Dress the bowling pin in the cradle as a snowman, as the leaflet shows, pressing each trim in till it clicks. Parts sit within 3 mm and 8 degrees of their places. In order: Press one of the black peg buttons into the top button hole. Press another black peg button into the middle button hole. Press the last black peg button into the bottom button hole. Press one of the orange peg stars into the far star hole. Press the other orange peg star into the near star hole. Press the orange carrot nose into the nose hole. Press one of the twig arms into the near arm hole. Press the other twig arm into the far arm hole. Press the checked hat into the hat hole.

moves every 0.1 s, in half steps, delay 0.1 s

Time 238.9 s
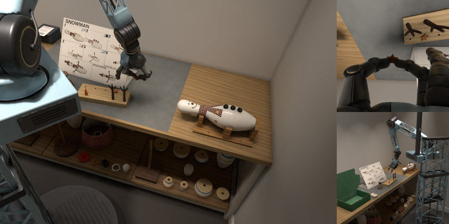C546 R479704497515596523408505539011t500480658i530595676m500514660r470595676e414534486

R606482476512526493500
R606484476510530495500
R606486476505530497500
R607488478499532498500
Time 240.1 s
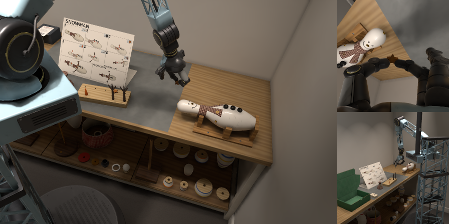C546 R527698486531595511438511578011t500480658i530595676m500514660r470595676e453529473

R523502494496508501500
R518500497496508501500
R519494500496506499500
R519494500496506499500
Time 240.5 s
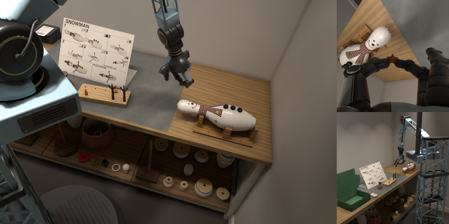C546 R532698486531595505443514581011t500480658i530595676m500514660r470595676e473526459

R516498496496506501500
R516500496496506501500
R518500495496506501500m500490494
R516500496496506501500
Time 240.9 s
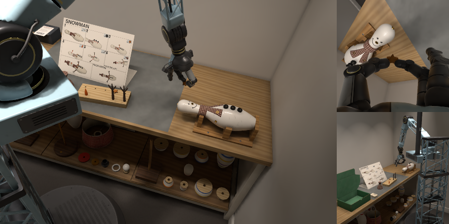C546 R536698485532595501447517583011t500480658i530595676m500514660r470595676e481526451

R518500497496508501500
R518502497496508501500
R518502495494506500500
R525502495492510500500
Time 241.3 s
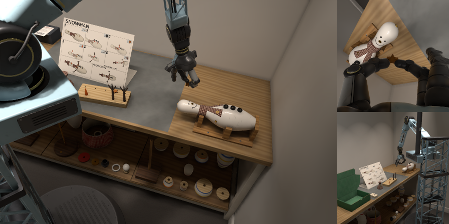C546 R540698484531595495451520585011t500480658i530595676m500514660r470595676e486528448

R555504490480522498500
R584506486468532496500
R591512484461534496500
R584514484460532494500
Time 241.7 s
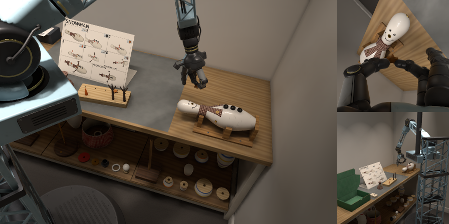C546 R552699481530592474466536587011t500480658i530595676m500514660r470595676e493536447

R576516484461528492500
R572520484463526491500
R568522483471520491500
R558524482481512492500
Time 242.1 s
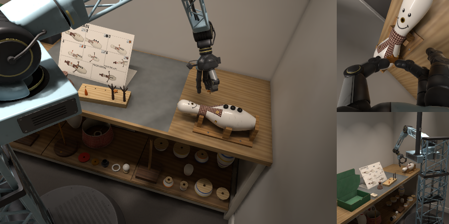C546 R568702477525580446485559580011t500480658i530595676m500514660r470595676e498559454

R545520482492506493500
R527516487
R515510492499498498500
R506508495
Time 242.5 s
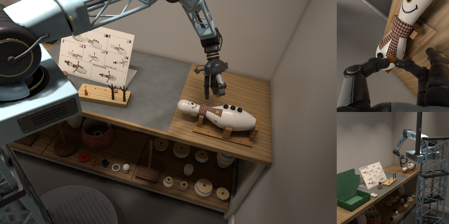C546 R576706474525576440491563577011t500480658i530595676m500514660r470595676e500573455

R503504497
hold
hold
hold
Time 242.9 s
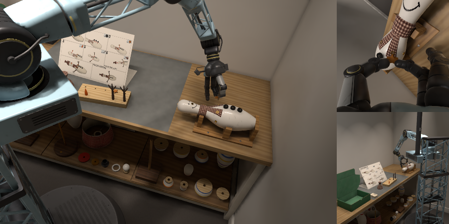C546 R577707473526576440490564576011t500480658i530595676m500514660r470595676e501574456

R502508494499498496500
R504514487498496493500
R505518485500494494500
R504516487499496496500
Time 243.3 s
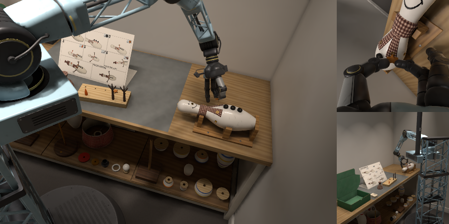C546 R577709472529574440491565576011t500480658i530595676m500514660r470595676e500574456

R504512489
R502510492
R502508492
R502508492
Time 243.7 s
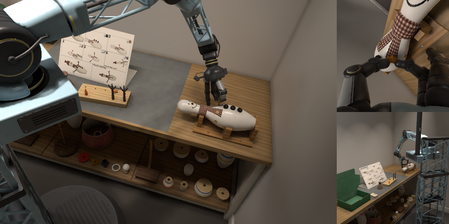C546 R578711470531574440491565575011t500480658i530595676m500514660r470595676e500575457

R502506494
hold
hold
hold
Rt500503499m500495498
